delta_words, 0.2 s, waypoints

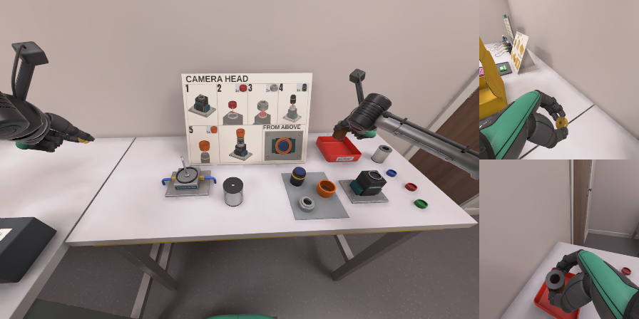R 359 311 497, -12 75 65, 98 0 18, 33, tips 15 22 124, 24 70 125, 7 70 125, -10 42 56, -22 42 51. L -388 243 342, 14 81 57, 97 0 -24, 18, tips 15 -31 125, 24 -63 125, 5 -65 125, -10 -43 56, -22 -42 51. Base. Head -2 34. Camera 429, 0 68 73, 100 0 0

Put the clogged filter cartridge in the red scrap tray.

R right 7 down 7 away 1 tipaway 0 close 15t501515497i499494499m500494498r500500500l501499501 L left 1 up 1 close 15t500490497i499503499m501507497r500501500l501501500 B500500499
